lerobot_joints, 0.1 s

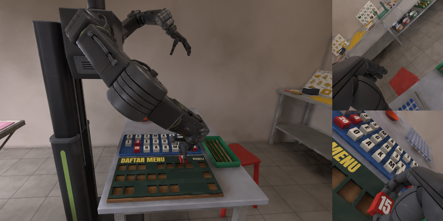R joints 50 55 -91 96 101 -38 -68, 393 -184 67, 0 -1 -100, 1 100 -1, 31, tips 13 17 104, 20 61 106, 5 61 105, -8 35 48, -18 35 43. L joints 147 60 -127 135 83 -69 73, 429 202 470, 0 0 -100, -100 0 0, 81, tips 13 10 103, 18 -89 104, 3 -90 105, -11 -90 102, -24 -88 86. Torso joints 831. Base. Camera 241 -796 482, 11 94 -32, 99 -11 3
{"right_j1.pos": 50.1, "right_j2.pos": 55.4, "right_j3.pos": -91.0, "right_j4.pos": 95.8, "right_j5.pos": 101.0, "right_j6.pos": -37.6, "right_j7.pos": -68.1, "right_grip.pos": 39, "right_thumb_x.pos": 12.8, "right_thumb_y.pos": 17.4, "right_thumb_z.pos": 104.2, "right_index_x.pos": 19.8, "right_index_y.pos": 61.2, "right_index_z.pos": 105.6, "right_middle_x.pos": 5.5, "right_middle_y.pos": 61.3, "right_middle_z.pos": 105.2, "right_ring_x.pos": -8.0, "right_ring_y.pos": 34.5, "right_ring_z.pos": 47.8, "right_little_x.pos": -18.2, "right_little_y.pos": 34.7, "right_little_z.pos": 43.1, "left_j1.pos": 147.3, "left_j2.pos": 60.0, "left_j3.pos": -127.2, "left_j4.pos": 134.6, "left_j5.pos": 83.4, "left_j6.pos": -69.2, "left_j7.pos": 72.6, "left_grip.pos": 100, "left_thumb_x.pos": 12.6, "left_thumb_y.pos": 10.4, "left_thumb_z.pos": 103.3, "left_index_x.pos": 17.7, "left_index_y.pos": -89.1, "left_index_z.pos": 104.2, "left_middle_x.pos": 3.3, "left_middle_y.pos": -89.6, "left_middle_z.pos": 105.2, "left_ring_x.pos": -10.5, "left_ring_y.pos": -90.1, "left_ring_z.pos": 102.1, "left_little_x.pos": -23.7, "left_little_y.pos": -87.9, "left_little_z.pos": 85.7, "t1.pos": 830.7, "forward.pos": 0.0, "left.pos": 0.0, "turn_left.pos": 0.0}

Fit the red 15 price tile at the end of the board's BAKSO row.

{"right_j1.pos": 51.7, "right_j2.pos": 50.9, "right_j3.pos": -86.9, "right_j4.pos": 79.4, "right_j5.pos": 112.7, "right_j6.pos": -46.2, "right_j7.pos": -82.9, "right_grip.pos": 20, "right_thumb_x.pos": 13.5, "right_thumb_y.pos": 31.1, "right_thumb_z.pos": 100.7, "right_index_x.pos": 19.0, "right_index_y.pos": 52.9, "right_index_z.pos": 104.1, "right_middle_x.pos": 5.2, "right_middle_y.pos": 53.8, "right_middle_z.pos": 103.2, "right_ring_x.pos": -8.1, "right_ring_y.pos": 35.2, "right_ring_z.pos": 47.1, "right_little_x.pos": -17.7, "right_little_y.pos": 33.9, "right_little_z.pos": 43.6, "left_j1.pos": 147.3, "left_j2.pos": 60.0, "left_j3.pos": -127.2, "left_j4.pos": 134.6, "left_j5.pos": 83.5, "left_j6.pos": -69.2, "left_j7.pos": 72.6, "left_grip.pos": 100, "left_thumb_x.pos": 12.6, "left_thumb_y.pos": 10.4, "left_thumb_z.pos": 103.3, "left_index_x.pos": 17.7, "left_index_y.pos": -89.1, "left_index_z.pos": 104.2, "left_middle_x.pos": 3.3, "left_middle_y.pos": -89.6, "left_middle_z.pos": 105.2, "left_ring_x.pos": -10.5, "left_ring_y.pos": -90.1, "left_ring_z.pos": 102.1, "left_little_x.pos": -23.7, "left_little_y.pos": -87.9, "left_little_z.pos": 85.7, "t1.pos": 830.7, "forward.pos": 0.0, "left.pos": 0.0, "turn_left.pos": 0.0}
